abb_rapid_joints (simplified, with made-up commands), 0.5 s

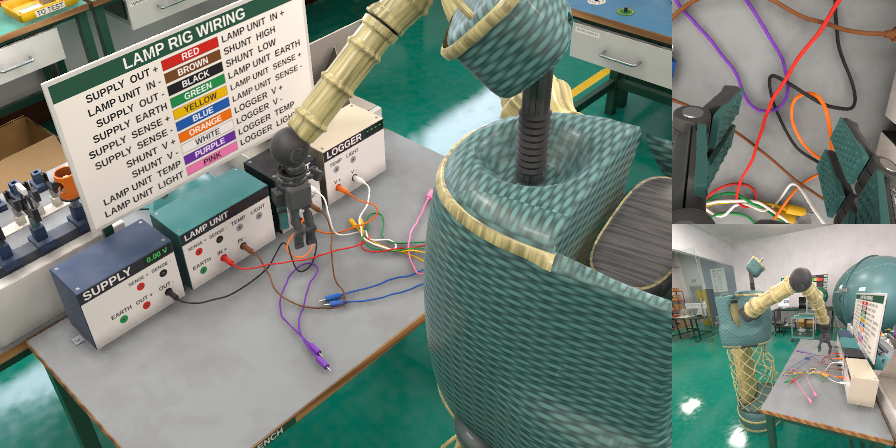R joints 119 33 36 113 -78 -46 1, 679 -172 895, 3 3 -100, 89 -46 1, 72. Torso joints 699. Base. Camera -321 911 2064, 50 -61 -62, -81 -58 -8
MoveAbsJ [118.9,33.3,36.3,112.7,-78.4,-46.2,0.9], v10, fine, tool0;
g_MoveTo 71.7;
Set_torso [699.5];
Set_base [0.0,0.0,0.0];

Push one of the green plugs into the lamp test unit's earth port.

MoveAbsJ [121.4,42.8,34.3,119.8,-83.0,-49.9,-43.5], v200, fine, tool0;
